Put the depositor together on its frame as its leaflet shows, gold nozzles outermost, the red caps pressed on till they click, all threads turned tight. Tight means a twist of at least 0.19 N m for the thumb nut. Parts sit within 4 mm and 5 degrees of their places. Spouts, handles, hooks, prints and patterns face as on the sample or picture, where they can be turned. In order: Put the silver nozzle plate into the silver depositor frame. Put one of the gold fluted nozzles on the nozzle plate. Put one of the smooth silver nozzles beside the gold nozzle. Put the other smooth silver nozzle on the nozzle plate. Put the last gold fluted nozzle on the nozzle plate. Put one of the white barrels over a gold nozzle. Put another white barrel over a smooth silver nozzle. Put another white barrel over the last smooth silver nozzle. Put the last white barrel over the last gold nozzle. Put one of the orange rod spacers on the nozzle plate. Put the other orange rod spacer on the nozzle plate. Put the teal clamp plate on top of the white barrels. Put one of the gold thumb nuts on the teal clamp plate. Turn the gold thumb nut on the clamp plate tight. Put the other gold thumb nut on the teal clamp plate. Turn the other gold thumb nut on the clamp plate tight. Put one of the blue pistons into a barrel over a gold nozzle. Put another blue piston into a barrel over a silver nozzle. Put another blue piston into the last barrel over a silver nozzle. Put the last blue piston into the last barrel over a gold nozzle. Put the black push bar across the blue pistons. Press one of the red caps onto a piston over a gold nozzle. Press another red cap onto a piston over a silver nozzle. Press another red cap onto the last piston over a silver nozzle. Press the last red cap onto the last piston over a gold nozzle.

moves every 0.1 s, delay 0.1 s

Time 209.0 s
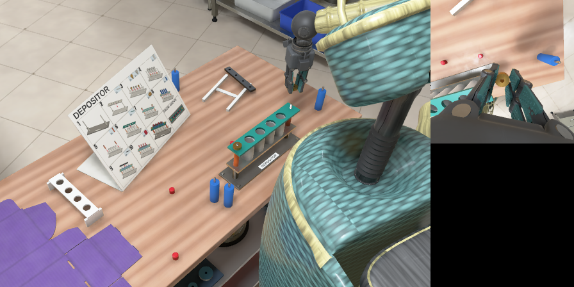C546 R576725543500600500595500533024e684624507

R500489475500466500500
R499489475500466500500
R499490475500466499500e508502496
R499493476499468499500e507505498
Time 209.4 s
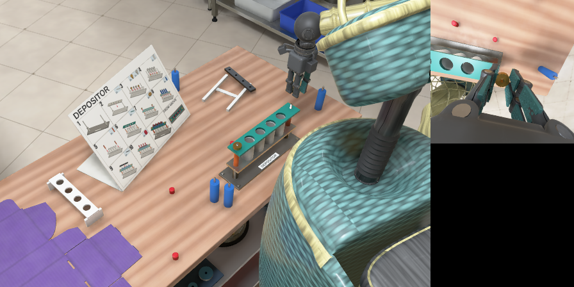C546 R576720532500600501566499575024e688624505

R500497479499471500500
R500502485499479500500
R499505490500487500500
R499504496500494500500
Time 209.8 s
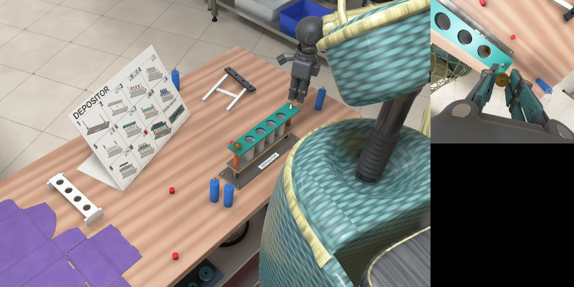C546 R576720525500600500538500592024e689626504

hold
hold
hold
R495502502
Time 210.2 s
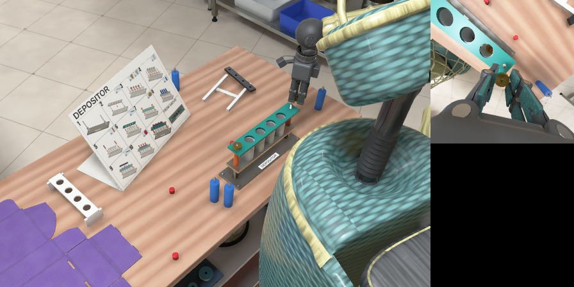C546 R576721525500600500537500593024e689626504

R490506504
R491510504
R494513502
R498512500
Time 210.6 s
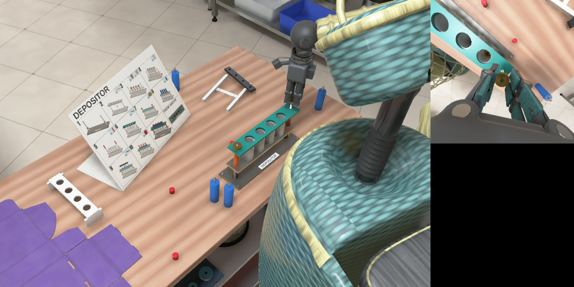C546 R573725527500600500537500593024e685626507

R499509500500500500500
R499508500
R499508499
R500507499e500506502
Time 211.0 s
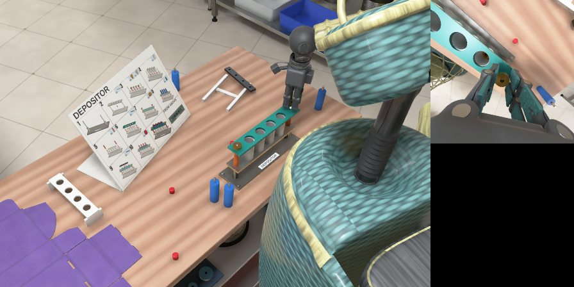C546 R573729527500600500537500593024e683627508

R500506499
R500504499
hold
hold
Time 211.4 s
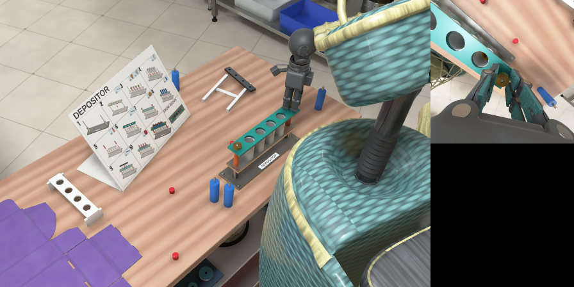C546 R573730527500600500537500593024e684628509

R500503499500521500500
R500503499500542500500e497496500
R499503499500550500500
R499503499500551501500e497495500
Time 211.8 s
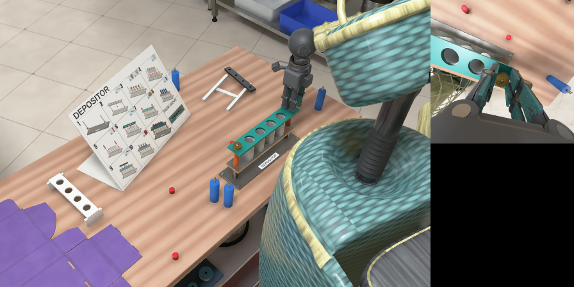C546 R573730527500600500576500564024e682626509

R499503499500550501500
R500503499500551501500e497495499
R500503499500551501500
R499503499500551501500e497495499
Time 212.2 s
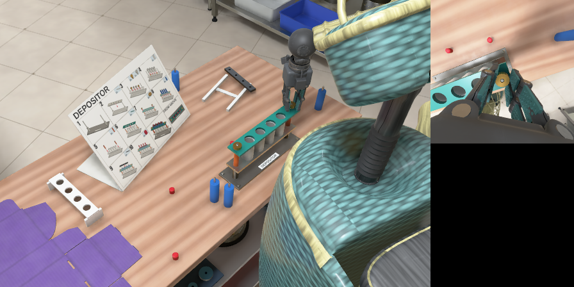C546 R573730527500600500600500495024e681623508

R499503499500552501500
R499503499500553501500e496493499
R499503499500553501500
R499503499500554501500e494493499
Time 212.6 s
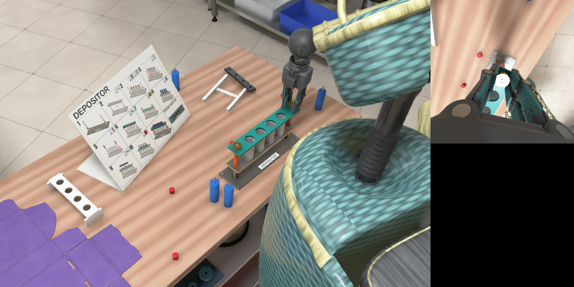C546 R573730527500600500568500426024e679619507

R499503499500554501500
R499503499500554501500e494491498
R499503499500553500500e493491499
R499503499500553500500
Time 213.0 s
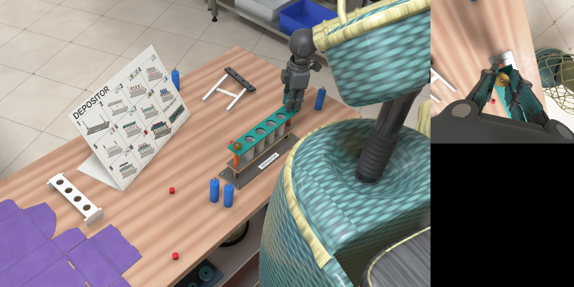C546 R573730527500600500495500400024e677615507

R499503499500554500500e492488498
R499503499500553500500
R499503499500553501500e490487497
R499503499500554500500e490487497
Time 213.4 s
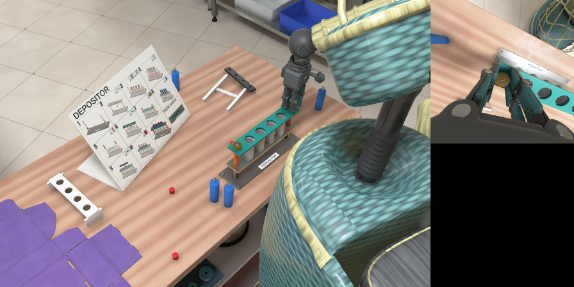C546 R573730527500600500425500434024e673609505

R499503499500553500500
R499502499500553501500e487484496
R499502499500554500500e486484496
R499502499500553500500
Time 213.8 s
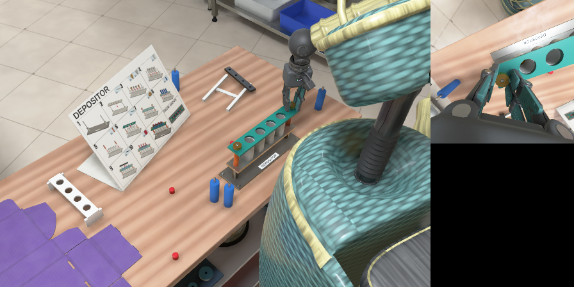C546 R573730527500600500400500507024e667602503

R499502499500554501500e483481494
R499502499500554501500e481481494
R499502499500554500500e479480493
R499502499500554500500
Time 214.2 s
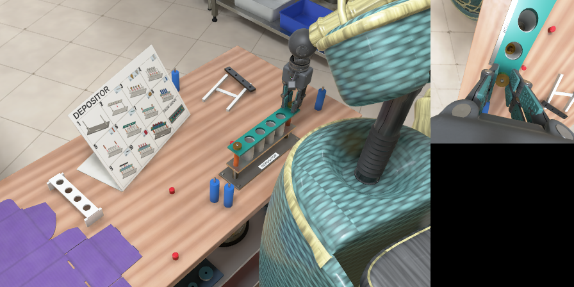C546 R573731527500600500435500576024e659593500

R499502499500554500500e473477490
R499502499500553500500e471478490
R500502499500539500500
R500502499500518500500
